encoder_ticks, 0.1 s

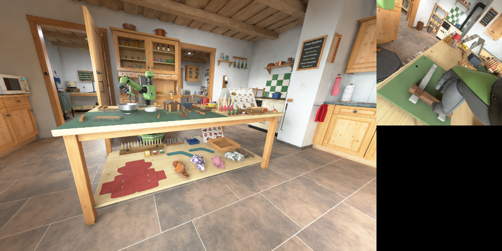R joints -44 128 63 75 72, 479 -452 823, -1 1 -100, 31 95 1, 32, tips 15 23 124, 24 71 126, 6 70 125, -10 40 66. Torso joints 428. Base. Camera 2179 -1019 988, -71 65 -27, 67 75 2
1550,3509,2760,2904,2869,32,15,23,124,24,71,126,6,70,125,-10,40,66,428,0,0,2048

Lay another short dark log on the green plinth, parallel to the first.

1565,3515,2747,2931,2884,32,15,23,124,24,71,126,6,70,125,-10,41,65,428,0,0,2048
